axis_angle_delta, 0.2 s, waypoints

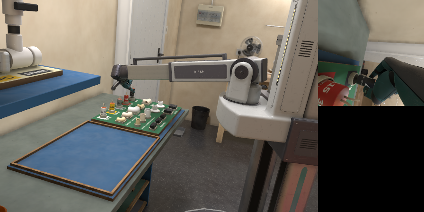R 596 -522 894, -66 -38 -64, 50 -87 0, 5, tips 16 28 121, 15 65 123, 7 32 70, -8 28 65, -17 31 56. Base. Camera 383 1162 1337, 2 -95 -30, -99 -5 11

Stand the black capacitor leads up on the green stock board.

position: -0.2 -0.4 -0.9; rotation: 0.30 -0.50 0.81 0.1; gripper: 0.0; thumb: 0.0 1.1 -0.4; index: 0.1 -1.0 -0.2; middle: 0.0 0.0 0.1; ring: 0.0 0.0 -0.2; little: 0.0 0.0 0.2
base: 0.0 0.0 0.0
